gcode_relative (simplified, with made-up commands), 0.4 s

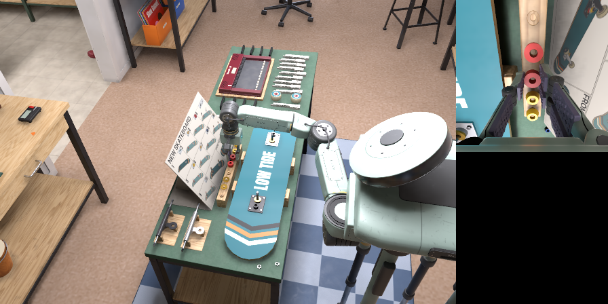R 683 -351 75, 0 0 -100, 100 0 0, 22. Base. Camera 336 786 1346, 21 -66 -72, -97 -24 -7

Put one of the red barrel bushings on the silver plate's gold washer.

G91 G1 X-37.8 Y-35.7 Z45.5 A0.0 B0.0 C0.0 S12.5
